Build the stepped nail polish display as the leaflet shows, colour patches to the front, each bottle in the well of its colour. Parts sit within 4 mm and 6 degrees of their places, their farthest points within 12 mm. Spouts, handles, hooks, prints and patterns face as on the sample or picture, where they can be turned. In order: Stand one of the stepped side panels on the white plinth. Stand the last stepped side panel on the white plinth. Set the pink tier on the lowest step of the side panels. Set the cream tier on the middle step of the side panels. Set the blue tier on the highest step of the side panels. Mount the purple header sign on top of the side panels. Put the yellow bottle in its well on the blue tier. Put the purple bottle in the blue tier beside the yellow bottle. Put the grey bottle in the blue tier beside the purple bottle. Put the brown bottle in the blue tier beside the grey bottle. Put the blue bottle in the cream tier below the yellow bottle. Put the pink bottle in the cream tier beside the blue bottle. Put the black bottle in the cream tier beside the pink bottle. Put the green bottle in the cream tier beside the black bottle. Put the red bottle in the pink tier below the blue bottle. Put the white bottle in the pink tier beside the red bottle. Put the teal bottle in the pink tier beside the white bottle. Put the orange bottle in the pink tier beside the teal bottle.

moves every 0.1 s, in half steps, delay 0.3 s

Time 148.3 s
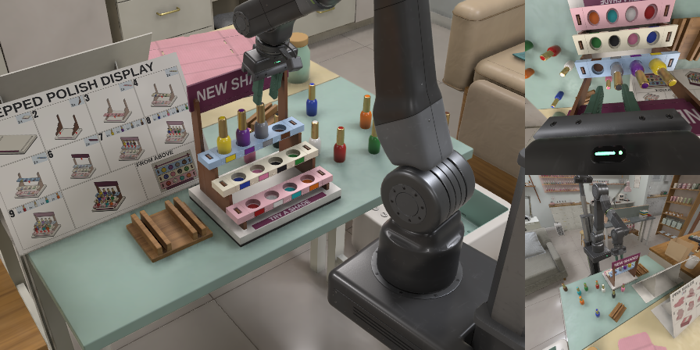C536 R496672561487597518419500442033e542561486

R602528535
R602532535
R600534534
R600534534
R600532534
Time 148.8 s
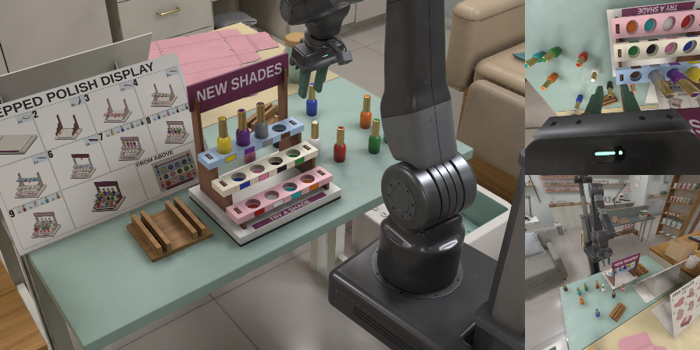C536 R522676571487597518419500442033e549561490

R600532534
R599532535
R599532535
R600532534
R598534533
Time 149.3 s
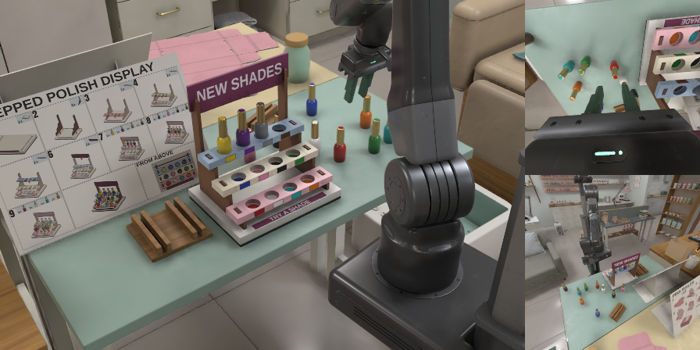C536 R549685580487597518419499442033e555564502

R598532533
R598532533
R600532534
R598532533
R592530531
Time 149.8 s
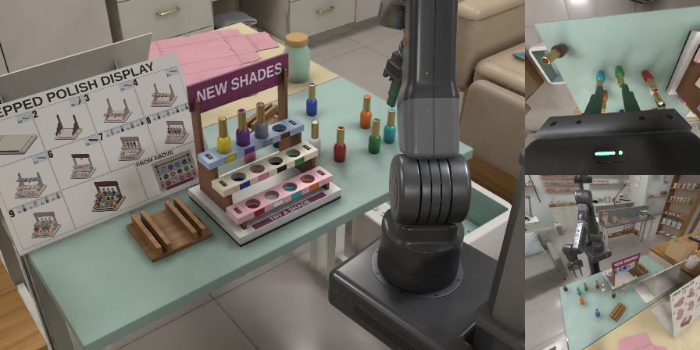C536 R576694590487597518419499442033e565570517

R582526528
R564520522
R543514513
R521506506
R507500500
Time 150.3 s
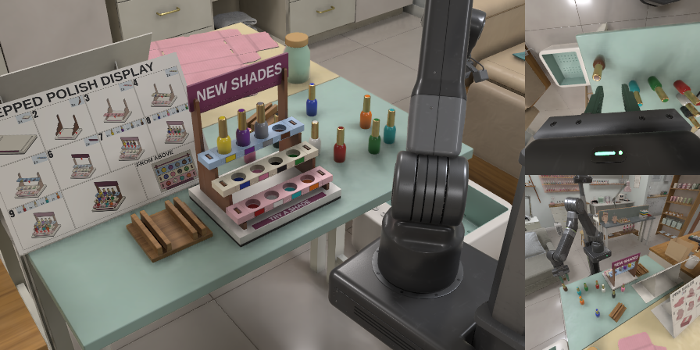C536 R602703599487597518419500442033e579580530

hold
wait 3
R498498499
R497498498
hold
hold
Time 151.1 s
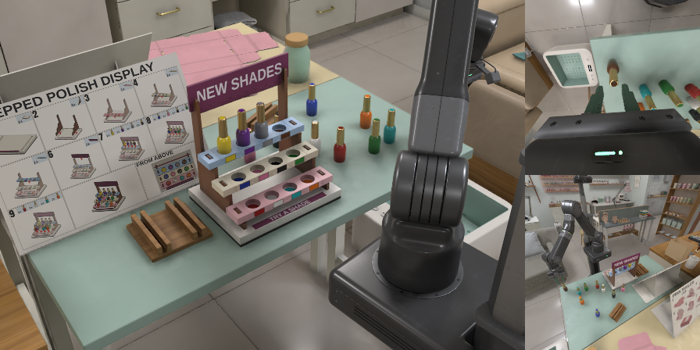C536 R608705601487598518419500442033e582583532

hold
R498516496
R499534494
R499538494
R501528496
R500514497
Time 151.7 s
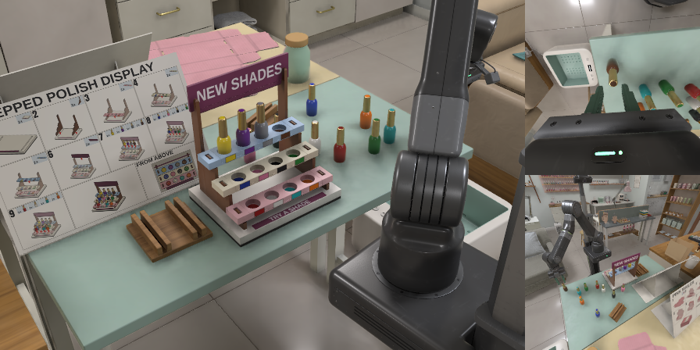C536 R607706601487597518419500442033e582583533

hold
hold
hold
R498498499500500500480
hold
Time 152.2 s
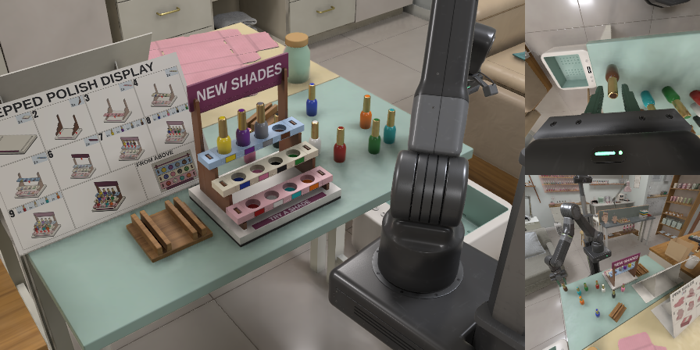C536 R607713601487598518419500442033e583586536

hold
R500498497
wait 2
R497490498
R491472495
R473456489
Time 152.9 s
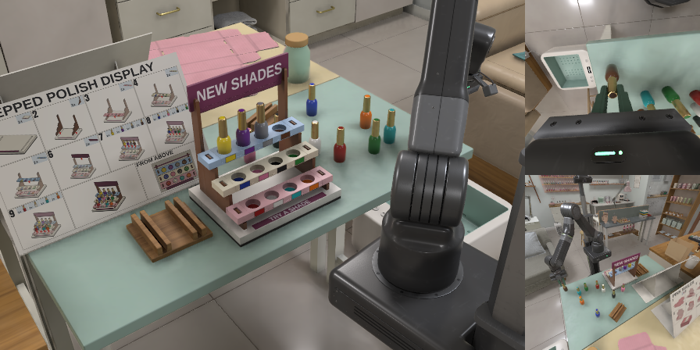C536 R607713601487598518419500442017e583586536

R447444480
R425438473
R412438470
R408440469
R409440471
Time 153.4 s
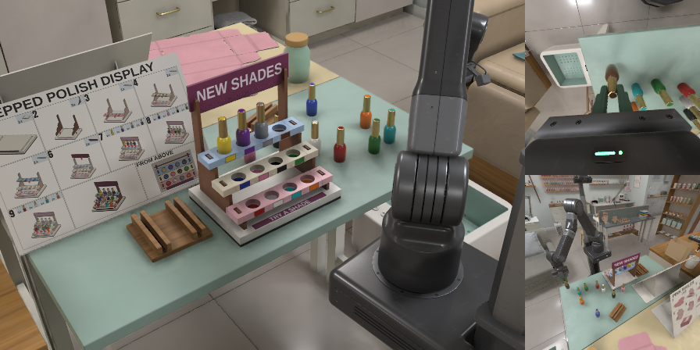C536 R599703598487598518419500442017e579580530

R410440469
R407442467
R404446467
R404450467
R402456467
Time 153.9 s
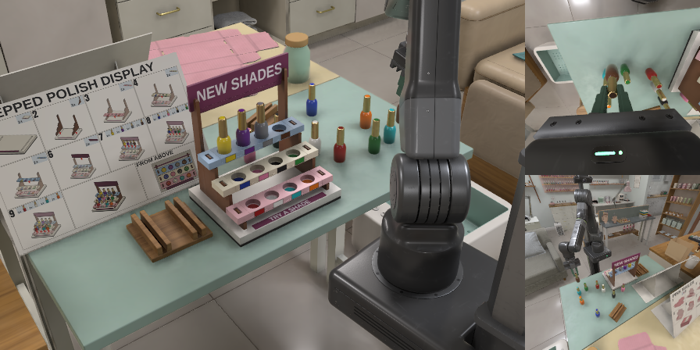C536 R575687590487598518419500442017e566569514

R398460465
R398466465
R397472464
R396478465
R394482464
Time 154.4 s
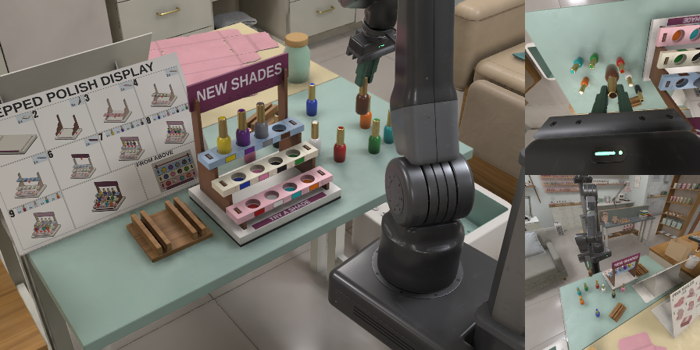C536 R548675581488598518419500442017e557562498

R394488464
R394492464
R400496466
R411504472
R433512482
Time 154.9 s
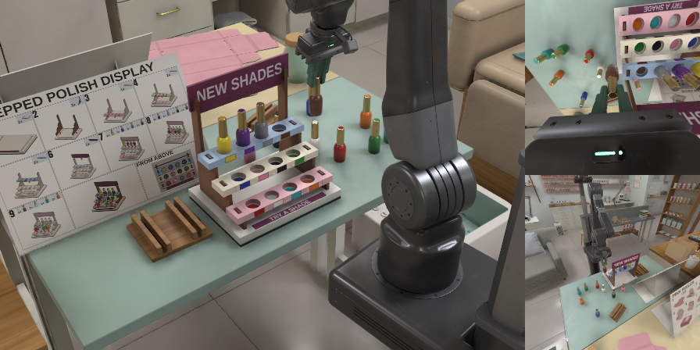C536 R520670572488598518419500442017e550560489

R460518492
R482514497
hold
R501500498
hold
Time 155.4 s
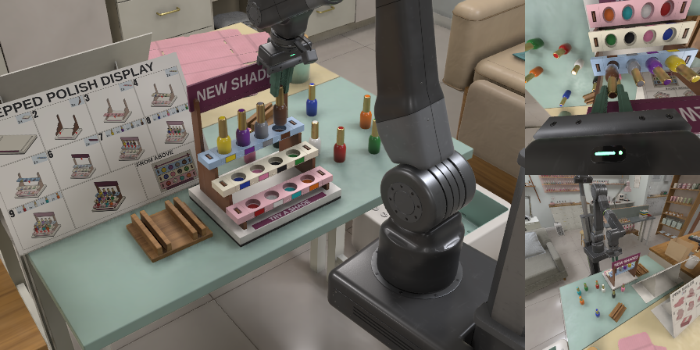C536 R501673567487598518419500442017e543561489

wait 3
R504498498
hold
R503498500
hold
hold
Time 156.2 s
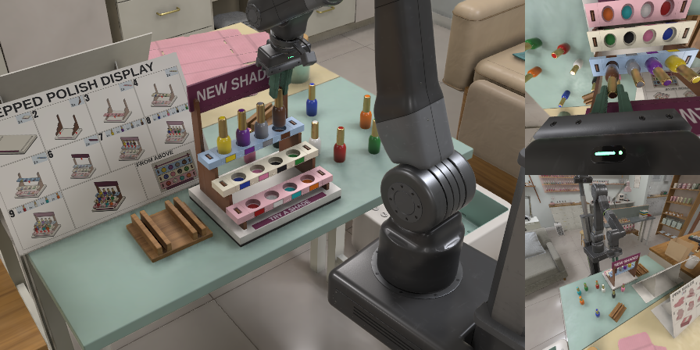C536 R501674567487598518419500442017e543562490

R501506496
R499514494
R499518494
R501518496
R501514498
R501508498
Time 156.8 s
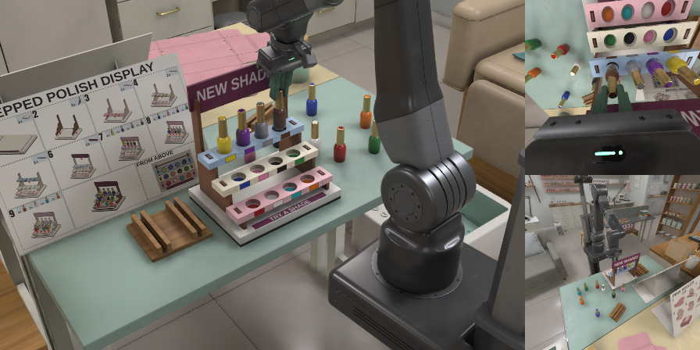C536 R501675567487598518419500442017e542562491

R501504498
hold
hold
R501500498500500500516
hold
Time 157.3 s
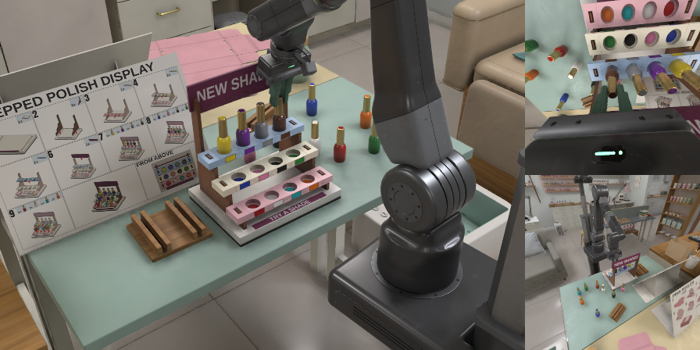C536 R501679567487598518419500442017e541563492

hold
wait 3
R501494498
R503478500
R508462503
R527456518
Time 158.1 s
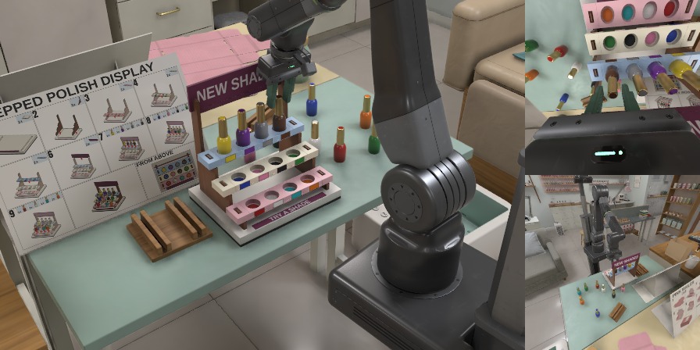C536 R501679567487598518419500442033e540563492

R550462536498500499500
R571482552495500496500
R582504561494500495500
R587522564494500495500
R584528567494500495500
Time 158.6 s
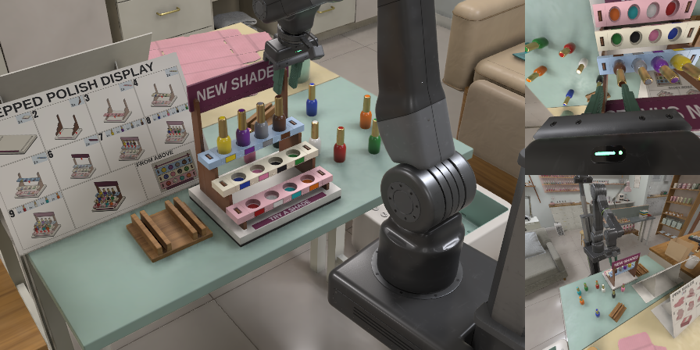C536 R507671571487598518419500442033e545561490

R575532573492500494500
R565534580493500492500
R547536589495500494500
R531536594495500494500
R511536597494502495500
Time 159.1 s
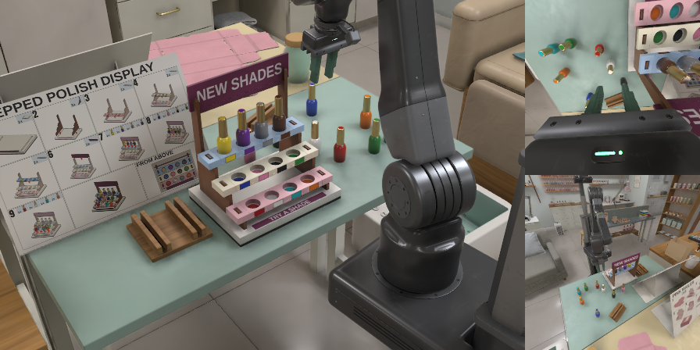C536 R529676589491599511419499441033e547566507

R495534599494502495500
R477534599494500495500
R470534595495500494500
R467538593496500495500
R467542588497500498500
